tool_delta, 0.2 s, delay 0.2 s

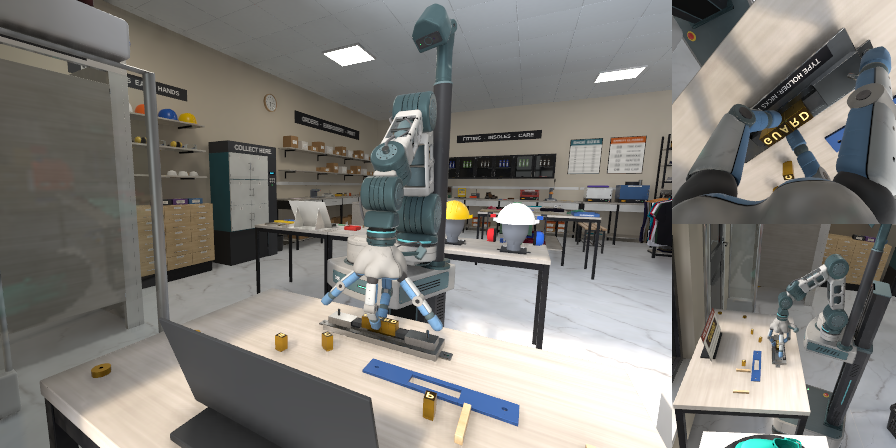R 93 278 639, 0 100 0, -44 0 -90, 16, tips 0 -18 157, 118 0 144, 0 17 157, -126 0 136. Base. Camera 324, 0 12 99, 100 -1 0

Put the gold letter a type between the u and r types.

R500500501500500500515t500492500i504500496m500508500r501500501 B500500500
